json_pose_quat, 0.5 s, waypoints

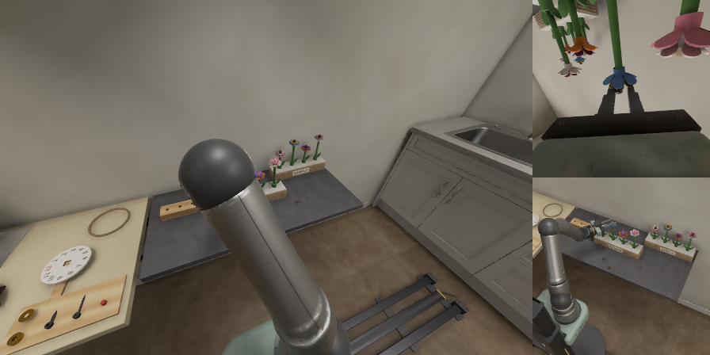R 624 11 227, 82 -57 0, 57 82 0, 22. Base. Camera 13 120 665, 73 -27 -63, -35 -94 0
{"arm": {"position": [0.624, 0.011, 0.227], "rotation": [0.675, 0.210, 0.675, -0.211], "gripper": 0.022}, "base": [0.000, 0.000, 0.000]}

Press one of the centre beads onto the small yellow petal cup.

{"arm": {"position": [0.613, 0.011, 0.227], "rotation": [0.700, 0.100, 0.700, -0.102]}, "base": [0.000, -0.001, 0.000]}
